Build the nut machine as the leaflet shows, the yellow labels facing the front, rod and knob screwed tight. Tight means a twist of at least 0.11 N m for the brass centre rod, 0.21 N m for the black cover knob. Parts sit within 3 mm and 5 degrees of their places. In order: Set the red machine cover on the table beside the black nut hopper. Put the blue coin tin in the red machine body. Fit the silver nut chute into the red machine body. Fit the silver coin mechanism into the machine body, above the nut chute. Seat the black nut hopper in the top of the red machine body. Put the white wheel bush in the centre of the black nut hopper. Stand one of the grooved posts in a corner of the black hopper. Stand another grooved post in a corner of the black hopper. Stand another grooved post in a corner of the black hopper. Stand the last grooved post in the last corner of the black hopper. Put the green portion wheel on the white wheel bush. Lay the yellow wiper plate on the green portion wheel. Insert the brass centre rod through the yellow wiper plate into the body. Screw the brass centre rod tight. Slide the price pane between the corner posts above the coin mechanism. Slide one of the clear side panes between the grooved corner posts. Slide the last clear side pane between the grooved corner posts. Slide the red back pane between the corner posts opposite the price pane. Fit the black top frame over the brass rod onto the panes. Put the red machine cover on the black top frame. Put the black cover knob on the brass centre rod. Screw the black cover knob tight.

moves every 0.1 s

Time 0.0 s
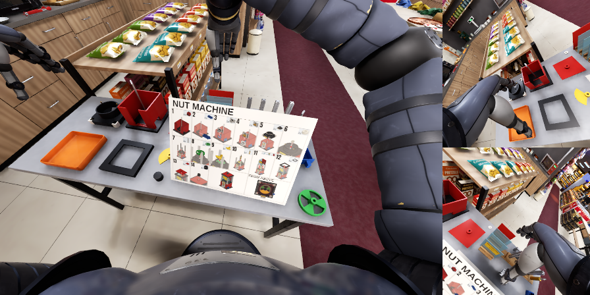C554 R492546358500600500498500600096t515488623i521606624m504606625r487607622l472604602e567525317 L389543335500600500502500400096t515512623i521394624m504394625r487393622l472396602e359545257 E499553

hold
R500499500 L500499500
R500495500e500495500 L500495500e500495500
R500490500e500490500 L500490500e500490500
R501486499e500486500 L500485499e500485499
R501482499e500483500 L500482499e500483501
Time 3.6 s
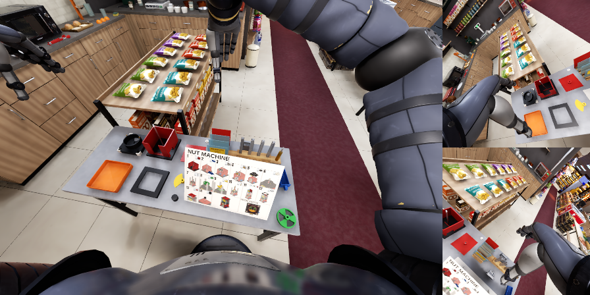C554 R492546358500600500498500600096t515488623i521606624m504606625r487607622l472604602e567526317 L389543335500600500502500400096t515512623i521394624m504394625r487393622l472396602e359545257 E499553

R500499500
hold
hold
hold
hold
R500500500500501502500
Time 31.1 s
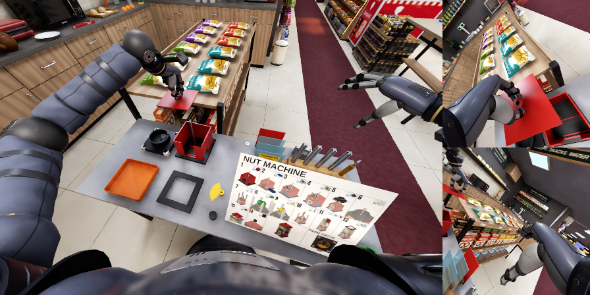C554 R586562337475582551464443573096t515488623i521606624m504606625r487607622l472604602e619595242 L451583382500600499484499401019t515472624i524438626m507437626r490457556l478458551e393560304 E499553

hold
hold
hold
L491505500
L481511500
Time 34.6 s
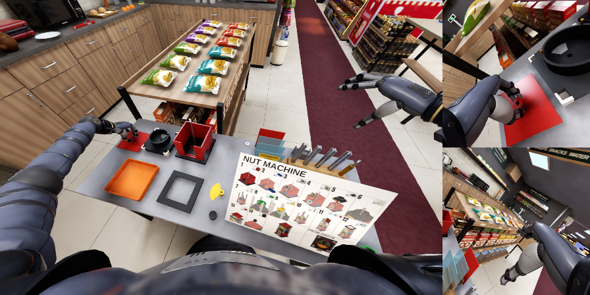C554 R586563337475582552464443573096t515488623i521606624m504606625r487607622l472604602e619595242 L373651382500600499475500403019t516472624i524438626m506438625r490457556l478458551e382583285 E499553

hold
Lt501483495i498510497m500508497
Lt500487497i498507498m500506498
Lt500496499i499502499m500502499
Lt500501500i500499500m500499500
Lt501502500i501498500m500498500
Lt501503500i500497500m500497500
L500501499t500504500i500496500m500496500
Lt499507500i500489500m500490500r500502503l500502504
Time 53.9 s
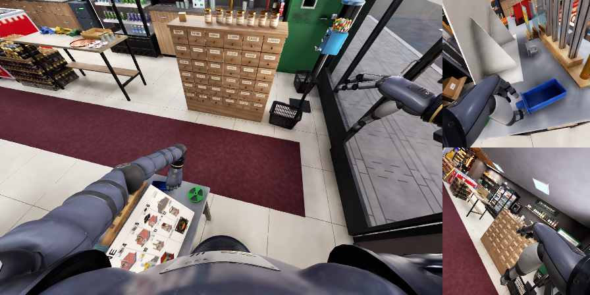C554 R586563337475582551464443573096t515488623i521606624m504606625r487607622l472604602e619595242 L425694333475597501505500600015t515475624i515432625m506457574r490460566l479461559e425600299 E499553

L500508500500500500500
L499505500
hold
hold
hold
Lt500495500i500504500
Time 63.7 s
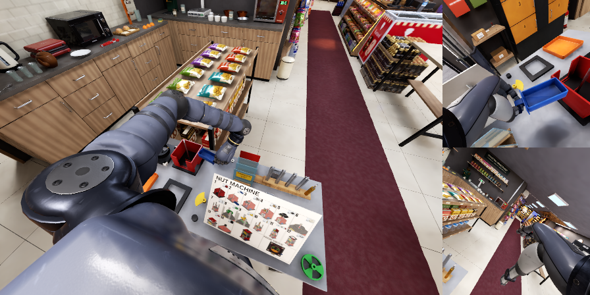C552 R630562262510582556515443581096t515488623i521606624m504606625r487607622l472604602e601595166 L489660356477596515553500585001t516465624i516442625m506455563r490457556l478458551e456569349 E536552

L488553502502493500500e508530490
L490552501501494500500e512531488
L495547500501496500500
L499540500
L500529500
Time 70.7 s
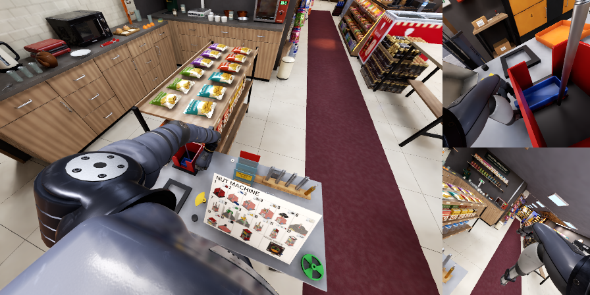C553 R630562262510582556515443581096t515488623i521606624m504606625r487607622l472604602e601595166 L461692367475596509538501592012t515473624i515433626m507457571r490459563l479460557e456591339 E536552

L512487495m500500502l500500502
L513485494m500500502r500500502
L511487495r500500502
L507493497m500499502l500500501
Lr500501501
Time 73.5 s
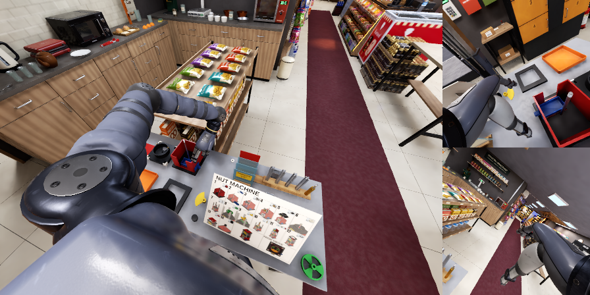C552 R630562262510582556515443581096t515488623i521606624m504606625r487607622l472604602e601595166 L466649365476596510538500592096t515512623i524396625m506394625r490460566l479461560e436564349 E536552

L500460500e487481500
L500468500e491486500
L500478501
L500489500
hold
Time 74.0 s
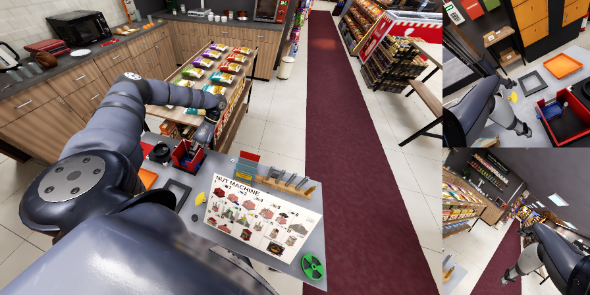C552 R630562262510582556515443581096t515488623i521606624m504606625r487607622l472604602e601594166 L466636364475596510538501592096t515512623i524396625m506394625r490460566l479461560e431556349 E536552

hold
hold
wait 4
R500502500 L500502500
R500508500e499508500 L500508500e500507500
R500516500e500516500 L500516500e500516500
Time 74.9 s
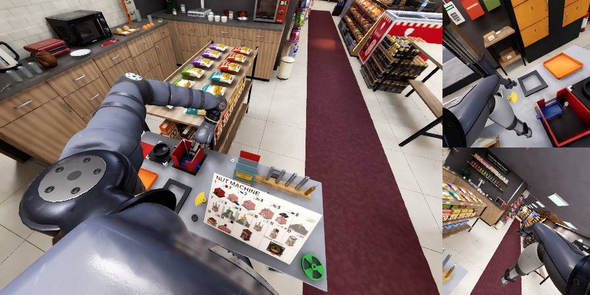C552 R630563262510582556515443580096t515488623i521606624m504606625r487607622l472604602e601595166 L466637365475596509538501593096t515512623i524396625m506394625r490460566l479461560e431557349 E536552

R500522500e499522500 L500522500e500522500
R500525500e498523500 L500524501e501522500
R500524500e498523500 L500524501e501522500
R500521500e499521500 L500522500e500521500
R499519500e500519500 L500519499e500519500
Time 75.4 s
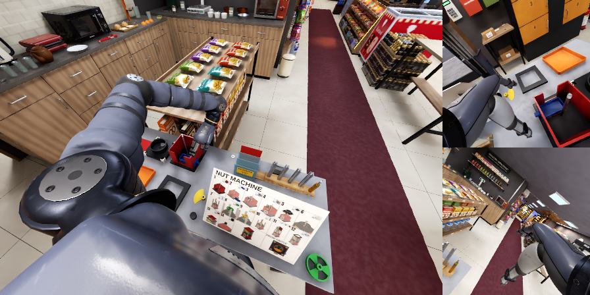C553 R630564262510582556515443581096t515488623i521606624m504606625r487607622l472604602e600596166 L466638365475596509538501592096t515512623i524396625m506394625r490460566l479461560e431557349 E536552

R500519500e500519500 L499518500e500519500
R500517500e502518500 L499517500e499518500
R500511500e505513500 L500512500e498515500
hold
hold
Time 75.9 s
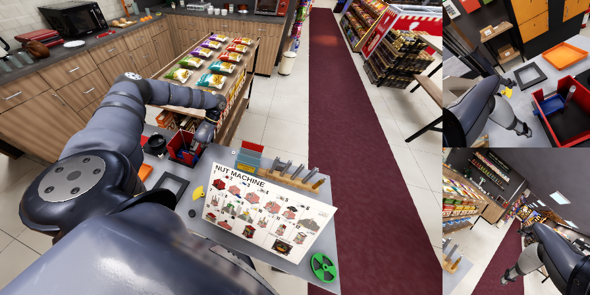C553 R630562262510582556515443581096t515488623i521606624m504606625r487607622l472604602e601594166 L466636365475596509538501592096t515512623i524396625m506394625r490460566l479461560e431556348 E536552

hold
hold
hold
hold
L500500500
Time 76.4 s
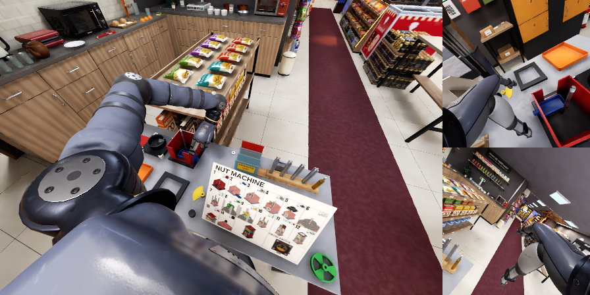C552 R630562262510582556515443581096t515488623i521606624m504606625r487607622l472604602e601594166 L466636365475596509538501592096t515512623i524396625m506394625r490460566l479461560e431556349 E536552

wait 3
L500498500t500498501i500501500m500501500
L500490500t500486502i500509501m500509500
L502480499t500484501i500511500m500512500
L512475494499500498500t500488501m500512500
L524475487498500497500m500512500
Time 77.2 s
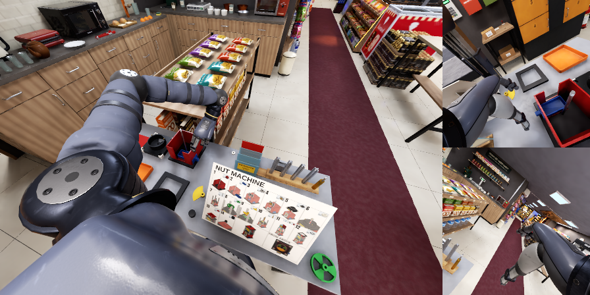C553 R630562262510582556515443581096t515488623i521606624m504606625r487607622l472604602e601594166 L469629363477597509538501592076t515498626i523409626m506405625r490460566l479461560e430554348 E536552

L537482481498500496500i500507499m500512500
L547491477498500495500t500499498i500511500m500512500e525498506
L551497475498500495500t500494499i500512500m500512500e531501506
L551499475498500495500t500491499i500512500m500512500e533503505
L550500475497500494500t500490500i500512500m500511500e532505503
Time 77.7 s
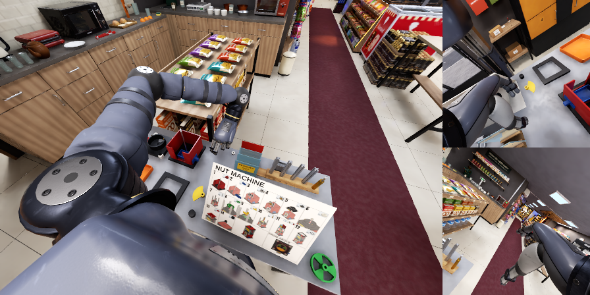C552 R630562262510582556515443581096t515488623i521606624m504606625r487607622l472604602e601594166 L493624351485599505538501592052t515491624i523422625m506425625r490460566l479461560e443553351 E536552

L550500475497500493500t500489500i500505500m500505500e531507501
L550500475497500493500t500489500i500505500m500504500e533506500
L550501475497500493500t500494500i500501500m500501500e535505499
L551500475497500493500t501494499i500507499m500505499r500500499l500499499
L551499475498500493500t500498500i500502500m500501500r500500501l500499500
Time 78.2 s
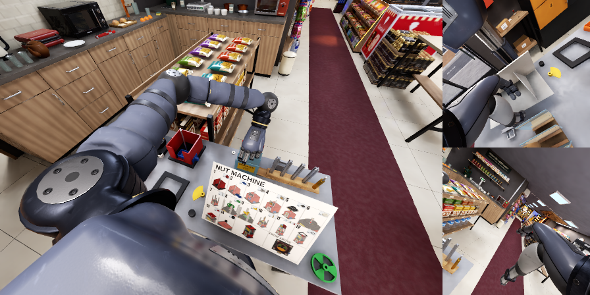C553 R630561262510582556515443581096t515488623i521606624m504606625r487607622l472604602e601594166 L522623337497600500539501592031t515478624i523431625m506432625r490460566l479461560e462556351 E536552

L550501475498500493500t500494499i500503499m500503499r500500499
L550502475497500493500t501484496i499507498m500506497r500500498l500500498e537506490
L549508475497500493500t500499500i500498500m500498500r500499500l500501500e538508487
L546516477498500493500r500500501e535513485
L536530482498500493500e527521485
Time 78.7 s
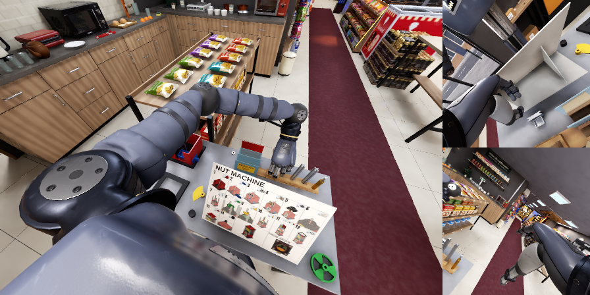C552 R630562262510582556515443581096t515488623i521606624m504606625r487607622l472604602e601594166 L550628324509599495539501592023t515472623i523433625m506433625r490460566l478461559e483562345 E536552

L524544489498500494500e519527485
L510553495498500494500e509530487
L501556500499500494500e503532488
L498551501499500496500e503528488
L498543500e506523487
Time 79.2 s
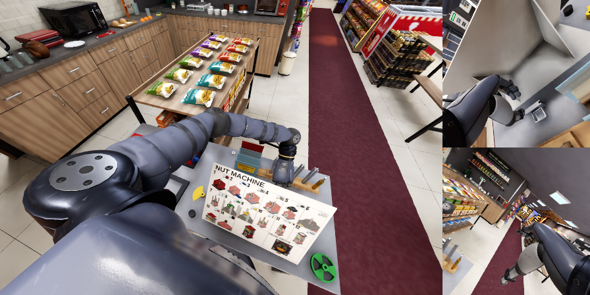C553 R630562262510582556515443581096t515488623i521606624m504606625r487607622l472604602e601594166 L557654320518598491539501592028t515475624i523431625m506432625r490460566l478461560e490578337 E536552

L499532500500500499500e505517489
L500523500e504511491
L499512501
hold
hold
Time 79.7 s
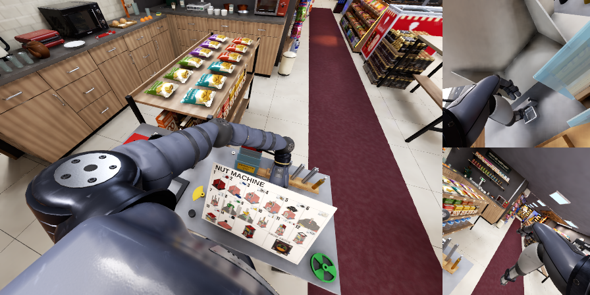C552 R630562262510582556515443581096t515488623i521606624m504606625r487607622l472604602e601594166 L556665320519598491539501592028t515475624i523431625m506432625r490460566l478461560e492583333 E536552

L500500500
hold
L500501500
L501506500
L503512500501500500500
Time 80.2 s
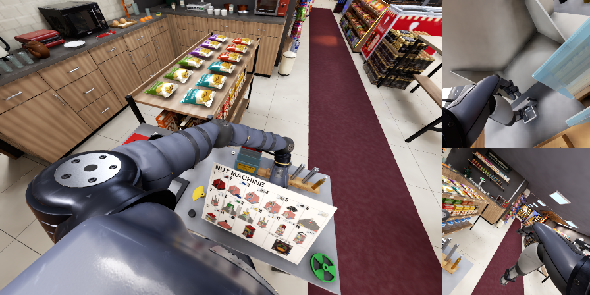C552 R630562262510582556515443581096t515488623i521606624m504606625r487607622l472604602e601594166 L557666320519598491539501592028t515475624i523431625m506432625r490460566l478461560e493584332 E536552

L502512499
L501509499
L500506501
L500505500
hold
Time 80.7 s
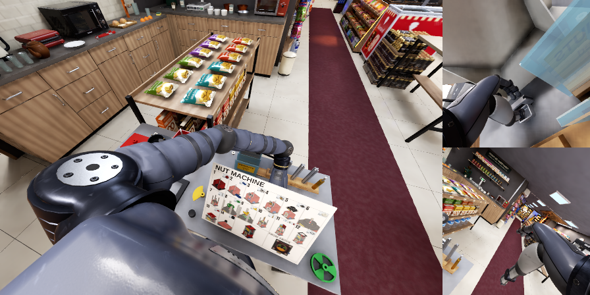C552 R630562262510582556515443581096t515488623i521606624m504606625r487607622l472604602e601594166 L557671320519598492539500592028t515475624i523431625m506432625r490460566l478461560e495586329 E536552

hold
hold
Lt500495500i500504500m500504500
hold
Li500504500m500505500
Lt500497500i500504500m500505500
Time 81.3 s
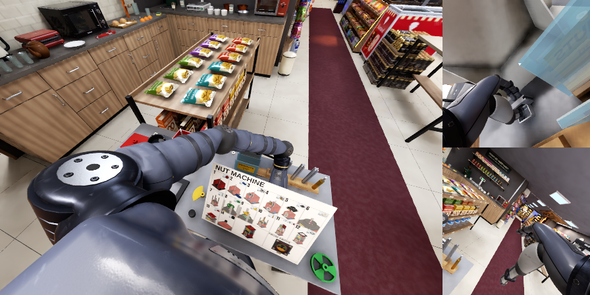C552 R630562262510582556515443581096t515488623i521606624m504606625r487607622l472604602e601594166 L557671320519598492539500592019t515470624i523435625m506436625r490460566l478461560e495586329 E536552

Lt500497500i500504500m500505500
Lt500497500i500504500m500505500
Lt500497500i500504500m500505500
Lt500497500i500504500m500499500
Lt500496500i500504500m500498500
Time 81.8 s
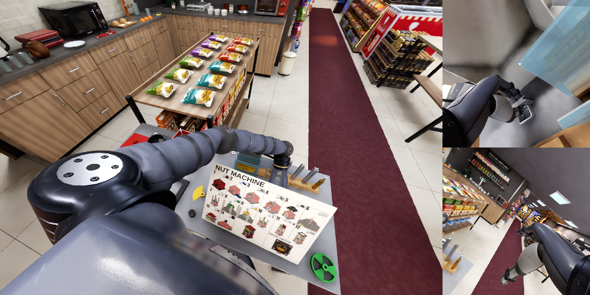C552 R630562262510582556515443581096t515488623i521606624m504606625r487607622l472604602e601594166 L557671320519598492539500592010t515467624i524441625m506441626r490460566l478461560e495586329 E536552

Lt500501500i500501500m500501500
Lt501492497i499504498m500506498r500500499l501499499
Lt502484494i498508497m499510496r500500497l501499498
Lt502478491i498510496m499511495l501500497
Lt502479492r500500497l501500497
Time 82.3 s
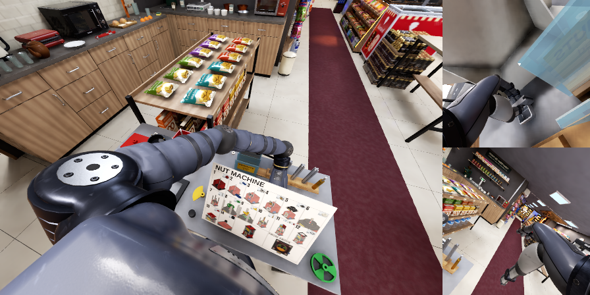C552 R630562262510582556515443581096t515488623i521606624m504606625r487607622l472604602e601594166 L557671320519598492539500592007t516465624i523442625m506443625r490460564l479461558e495586329 E536552

Li499510496r500500497
Lr500500497l500500498
Lr500500497l500500498
hold
Lr500499497l500499498
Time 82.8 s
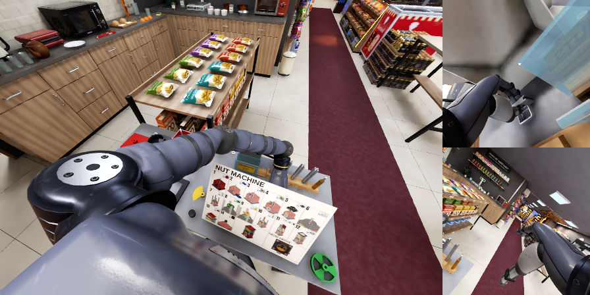C552 R630562262510582556515443581096t515488623i521606624m504606625r487607622l472604602e601594166 L557671320519598492539500592007t516465624i524443625m506443625r490460559l479461554e495586329 E536552

L500493500
L500483500
L500470500r500499498l500499498
L499459500e488477520
L499452501e488473520
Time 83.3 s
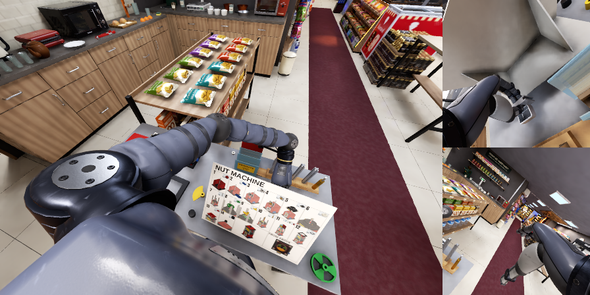C553 R630562262510582556515443581096t515488623i521606624m504606625r487607622l472604602e601594166 L557656320519598493539499592007t515465624i524443625m506443625r490459556l478459551e491580335 E536552

L500450500t501480492r499498499l500499500e489472517
L500449500
L500448500
L500450500
L500453500e494474508
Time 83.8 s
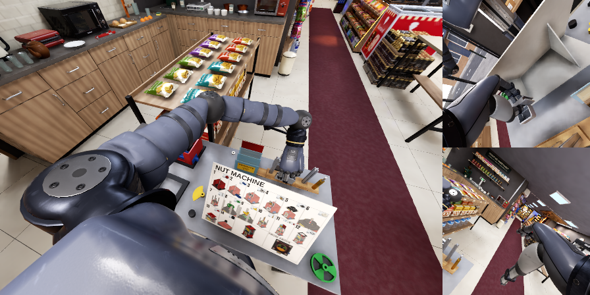C552 R630562262510582556515443581096t515488623i521606624m504606625r487607622l472604602e601594166 L557628320519598493539499592007t515465624i524443625m506443625r490457556l478458551e486566343 E536552

L500460500
L500469500
L500481500
hold
hold
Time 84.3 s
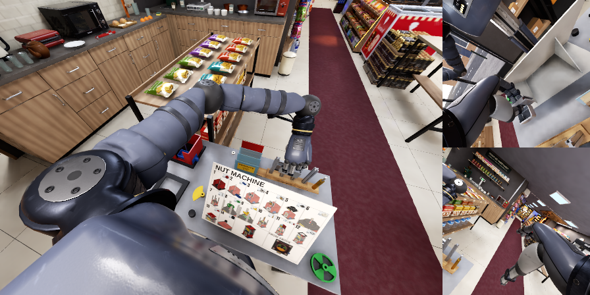C552 R630562262510582556515443581096t515488623i521606624m504606625r487607622l472604602e601594166 L557617320519598492539500592007t515465624i524443625m506443625r490457556l478458551e484559345 E536552

L500500500
hold
B500500505
B500500518
B500500536
R498499502 L498500502 B500500551
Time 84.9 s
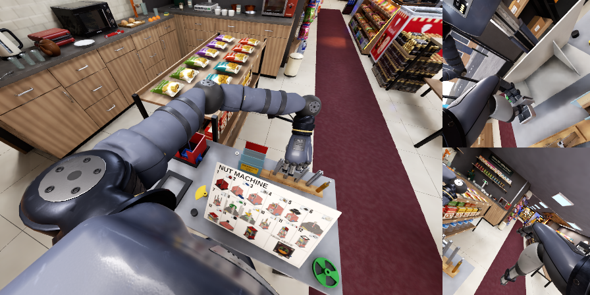C552 R630562262510582557515442580096t515488623i521606624m504606625r487607622l472604602e600594166 L557617321519598492539500592007t515465624i524443625m506443625r490457556l478458551e484559345 E536552

R498499503 B500500560
B500500561
R499500500 L499499500 B500500556
B500500544
B500500527
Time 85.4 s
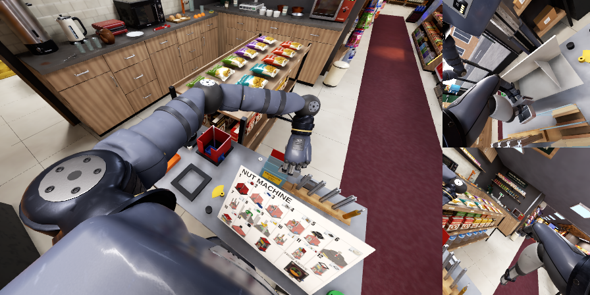C553 R630562262510582556515443581096t515488623i521606624m504606625r487607622l472604602e601594165 L557617321519598492539500592007t515465624i524443625m506443625r490457556l478458551e484559344 E536552

R501500498 L501499498 B500500510
R501500497 L502500498
hold
hold
hold
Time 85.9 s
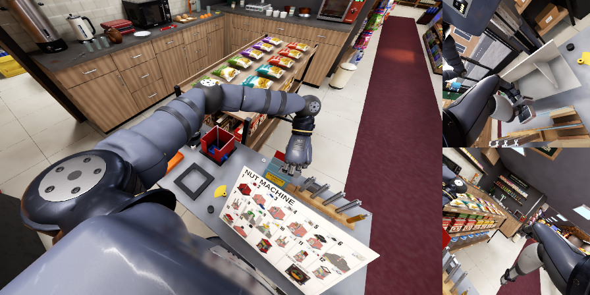C552 R630562262510582557515443580096t515488623i521606624m504606625r487607622l472604602e601594166 L557617320519598492539500592007t515465624i524443625m506443625r490457556l478458551e484559345 E536552

hold
hold
hold
L491500506500497500500
L481501513500492499500
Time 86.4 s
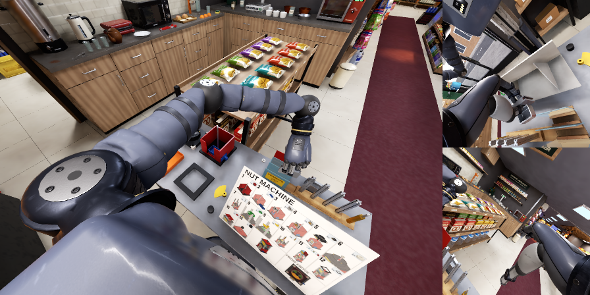C552 R630562262510582557515443580096t515488623i521606624m504606625r487607622l472604602e600594166 L556617322519598493537500593007t515465624i524443625m506443625r490457556l478458551e482559345 E536552

L473502517500484499500
L469502520499477499500e448500513
L467502521499472498500e441498511
L468502521500469498500e438497507
L469502519500468498500e438499501
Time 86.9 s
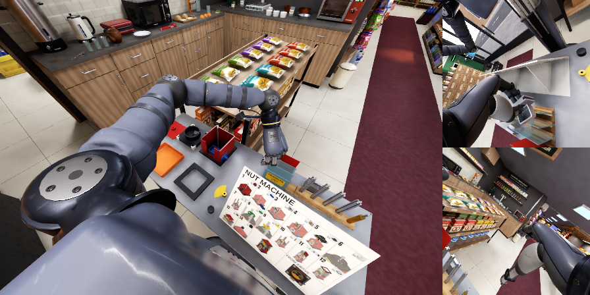C553 R630562262510582556515443581096t515488623i521606624m504606625r487607622l472604602e601594166 L540618332523597502493499600007t515465624i524443625m506443625r490457556l478458551e454558351 E536552

L471501519500468498500e443496497
L472502518500468498500
L474502517501468498500
L474501517501468498500
L475501517501468498500
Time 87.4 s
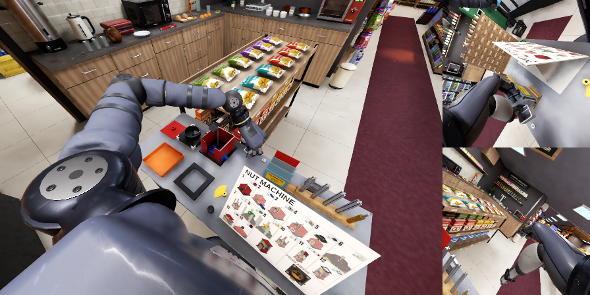C553 R630562262510582556515443581096t515488623i521606624m504606625r487607622l472604602e601594166 L525619343521596517437500577007t515465624i524443625m506443625r490457556l478458551e426556347 E536552

L475502516502468499500
L476502516502468499500e468489486
L476501516502467499500
L476501517502467499500i498511496
L476502517502468499500
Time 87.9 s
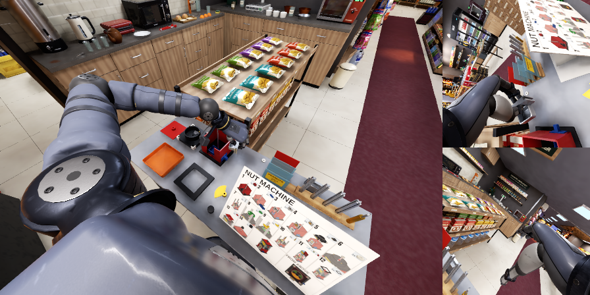C552 R630562262510582556515443581096t515488623i521606624m504606625r487607622l472604602e601595166 L511621353508595530403500526007t515465624i524443625m506443625r490457556l478458551e408553339 E536552

L476502518502468500500
L475502519502467500500
L475502519502467500500
L474503520502467501500
L473504522502467501500
